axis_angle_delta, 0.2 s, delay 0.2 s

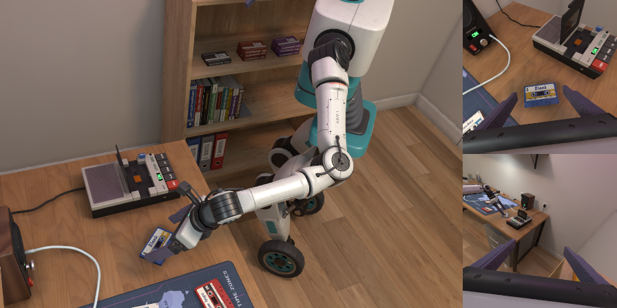R 431 -16 366, 34 81 -48, 94 -32 11, 128. L 281 744 48, 56 0 -83, 0 -100 0, 120. Camera 2 1323 1014, 17 -69 -70, -92 -36 13

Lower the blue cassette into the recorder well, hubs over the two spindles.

left position: 0.7 0.0 -2.2
